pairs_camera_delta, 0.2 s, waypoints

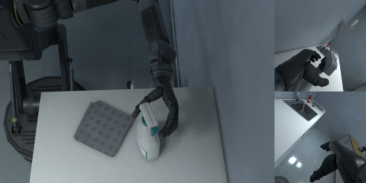R -523 -29 801, 3 47 88, 2 88 -47, 96, tips 15 -12 123, 21 106 124, 4 106 125, -13 107 122, -28 104 102. L 33 86 893, -61 77 -18, -78 -53 33, 77, tips 15 -1 124, 21 -93 126, 4 -93 125, -13 -93 122, -27 -91 109. Camera 1031, -3 -47 -88

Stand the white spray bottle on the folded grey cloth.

R: position x=+0 y=+0 z=+0 rotation rx=+0.0 ry=+0.1 rz=+0.0 | L: position x=-4 y=-3 z=+3 rotation rx=-1.0 ry=-5.2 rz=-6.4 grip=-1 thumb thumb_x=+0 thumb_y=+0 thumb_z=+0 index index_x=+0 index_y=+0 index_z=+0 middle middle_x=+0 middle_y=-1 middle_z=+0 ring ring_x=+0 ring_y=+0 ring_z=+0 little little_x=-1 little_y=-3 little_z=-1
